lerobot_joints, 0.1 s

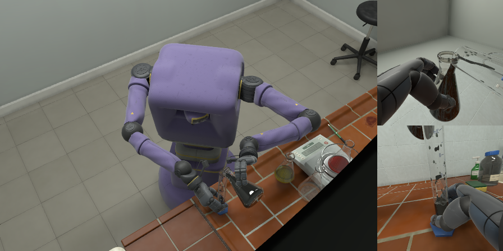R joints 94 -1 -86 65 -121 24 -103, 635 204 38, -7 77 -63, 94 26 22, 20, tips 18 23 105, 26 58 106, 7 58 106. L joints 116 56 -96 112 -16 -59 86, 680 268 270, 96 17 -23, -27 21 -94, 47, tips 21 -4 106, 26 -66 107, 7 -66 107. Torso joints 214. Camera 1330 244 1291, -64 -15 -75, -20 98 -3
{"right_j1.pos": 94.4, "right_j2.pos": -1.3, "right_j3.pos": -86.3, "right_j4.pos": 64.7, "right_j5.pos": -120.8, "right_j6.pos": 23.7, "right_j7.pos": -103.2, "right_grip.pos": 24, "right_thumb_x.pos": 18.0, "right_thumb_y.pos": 22.8, "right_thumb_z.pos": 104.9, "right_index_x.pos": 26.3, "right_index_y.pos": 58.4, "right_index_z.pos": 105.9, "right_middle_x.pos": 7.2, "right_middle_y.pos": 58.4, "right_middle_z.pos": 106.0, "left_j1.pos": 116.3, "left_j2.pos": 55.9, "left_j3.pos": -95.6, "left_j4.pos": 112.5, "left_j5.pos": -15.6, "left_j6.pos": -58.7, "left_j7.pos": 85.7, "left_grip.pos": 57, "left_thumb_x.pos": 21.1, "left_thumb_y.pos": -3.5, "left_thumb_z.pos": 105.9, "left_index_x.pos": 26.3, "left_index_y.pos": -66.0, "left_index_z.pos": 107.1, "left_middle_x.pos": 7.2, "left_middle_y.pos": -66.1, "left_middle_z.pos": 107.1, "t1.pos": 214.0}

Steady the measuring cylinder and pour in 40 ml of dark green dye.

{"right_j1.pos": 94.4, "right_j2.pos": -1.4, "right_j3.pos": -86.3, "right_j4.pos": 64.5, "right_j5.pos": -120.5, "right_j6.pos": 23.8, "right_j7.pos": -103.2, "right_grip.pos": 6, "right_thumb_x.pos": 16.4, "right_thumb_y.pos": 30.7, "right_thumb_z.pos": 102.9, "right_index_x.pos": 26.3, "right_index_y.pos": 51.9, "right_index_z.pos": 104.0, "right_middle_x.pos": 7.2, "right_middle_y.pos": 55.4, "right_middle_z.pos": 105.0, "left_j1.pos": 116.1, "left_j2.pos": 55.8, "left_j3.pos": -95.5, "left_j4.pos": 112.4, "left_j5.pos": -16.2, "left_j6.pos": -58.8, "left_j7.pos": 85.8, "left_grip.pos": 39, "left_thumb_x.pos": 20.9, "left_thumb_y.pos": -52.7, "left_thumb_z.pos": 90.8, "left_index_x.pos": 26.3, "left_index_y.pos": -34.4, "left_index_z.pos": 93.5, "left_middle_x.pos": 7.2, "left_middle_y.pos": -46.5, "left_middle_z.pos": 101.5, "t1.pos": 213.9}
